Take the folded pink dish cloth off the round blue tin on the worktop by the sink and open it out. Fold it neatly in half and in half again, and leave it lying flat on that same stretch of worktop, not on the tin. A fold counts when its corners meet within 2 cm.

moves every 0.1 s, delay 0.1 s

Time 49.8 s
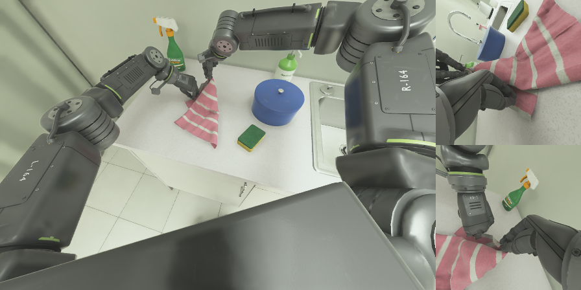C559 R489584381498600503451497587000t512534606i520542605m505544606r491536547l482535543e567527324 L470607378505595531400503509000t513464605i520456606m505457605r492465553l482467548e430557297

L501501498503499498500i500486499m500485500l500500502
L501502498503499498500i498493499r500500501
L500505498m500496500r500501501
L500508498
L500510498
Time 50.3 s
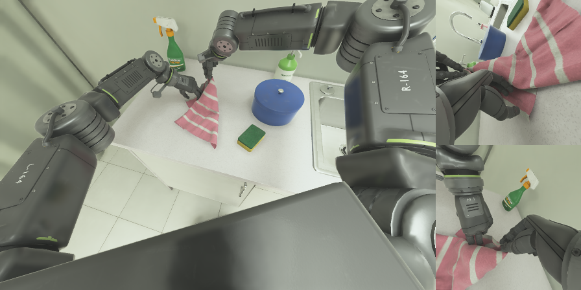C559 R489584381498600503451497587000t512534606i520542605m505544606r491536547l482535543e567527324 L471608379507593535400505508032t513483605i520438606m505438605r492466555l482467550e427559296

L501509498
L500506498
hold
hold
hold
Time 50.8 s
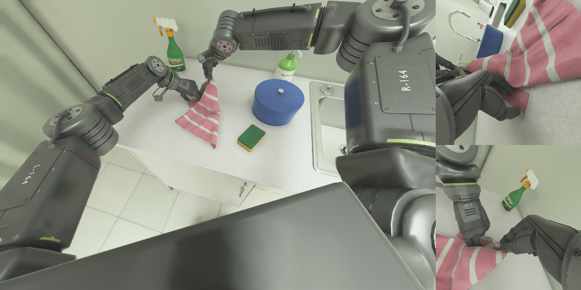C559 R489584381498600503451497587000t512534606i520542605m505544606r491536547l482535543e567527323 L471612379507593535400505508032t513483605i520438606m505438605r492466555l482467550e428561296

hold
L500500497
L500501497500501501500
L500503497
L500503498
L500504498
L500503498
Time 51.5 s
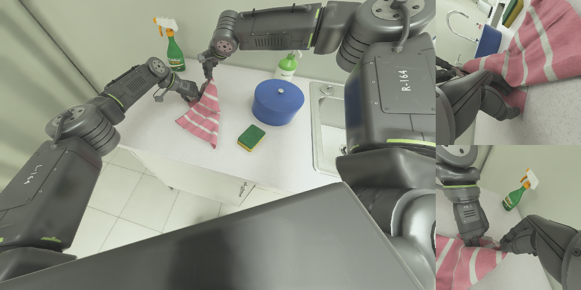C559 R489584381498600503451497587000t512534606i520542605m505544606r491536547l482535543e567527324 L471613379507593535400504509032t513483605i519438606m505438605r492466555l482467550e428561296

L499504497
L500499498
Li501499500
hold
Li501499500
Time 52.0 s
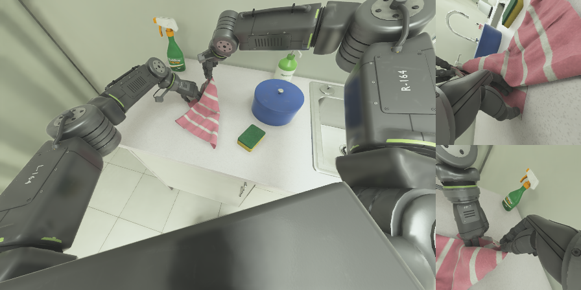C559 R489584381498600503451497587000t512534606i520542605m505544606r491536547l482535543e567527324 L471613379507593535400504509032t513483605i519438605m505438605r492466555l482467550e429561296

Li501499500
hold
L499499497
R499499496 L497500494497499500500
R499500491 L495500488494499501500
R498500487 L494500484490498502500
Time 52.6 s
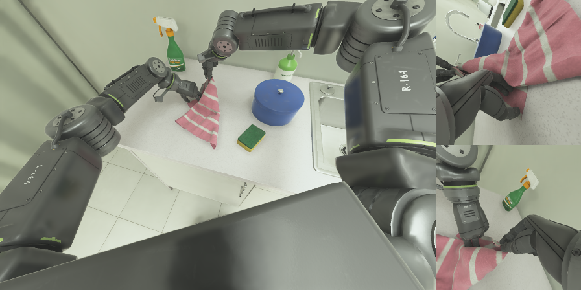C559 R489584381498600503451497587000t512534606i520542605m505544606r491536547l482535543e567527324 L471613378507594534400504508033t513483605i520437605m505438605r492466555l482467550e428561296

R498501485 L493500481488498502500
R498501486 L493500481488498502500
R498501486 L493500481488499502500i500501500
R498501486 L492500481488499502500
R497501486 L492501482487499502500
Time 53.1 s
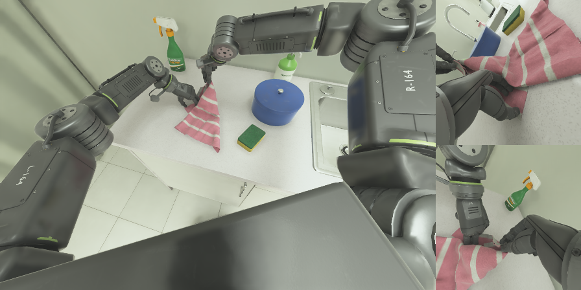C559 R488584375498600503451496587000t512534606i520542605m505544606r491536547l482535543e569526323 L468613371503598518400503505033t512483604i520438605m505438605r492466555l482467550e425560296

R497501486 L492500482487498502500
R497501486 L493500482488498502500t501501500
R498501489 L494500485491499502500
R499500493
hold
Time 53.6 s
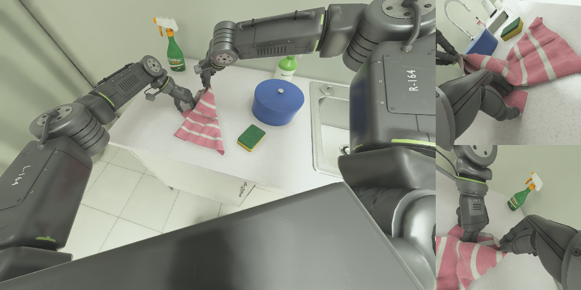C559 R488585370498600503451497587000t512534606i520542605m505544606r491536547l482535543e570526323 L465613364500600502400500503033t512483604i520438605m505438605r492466555l482467550e424559295

L499500498499500500500
hold
L500500498
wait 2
Lm500499500
R499500498
